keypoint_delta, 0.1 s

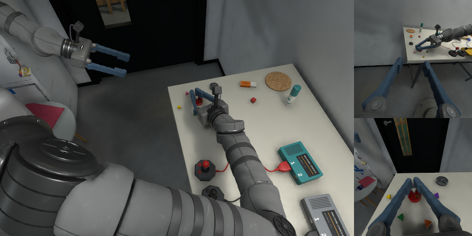R 31 701 563, -37 34 86, 92 -1 40, 4. L -220 583 608, 91 41 -4, -4 0 -100, 60. Camera 727, -5 84 54, 100 5 0

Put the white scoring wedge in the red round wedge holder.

R500505499505502502497502498 L500500500
